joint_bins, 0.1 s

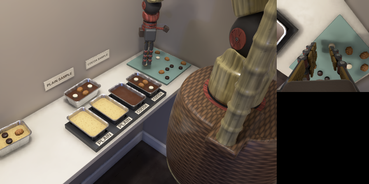R joints 27 34 41 78 1 28 -75, 550 -265 73, 0 1 -100, 73 -68 -1, 34. Torso joints 426. Base. Camera -101 669 796, 45 -62 -64, -77 -63 7

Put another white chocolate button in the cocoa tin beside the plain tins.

129 132 127 124 128 130 133 65 128 128 128 128
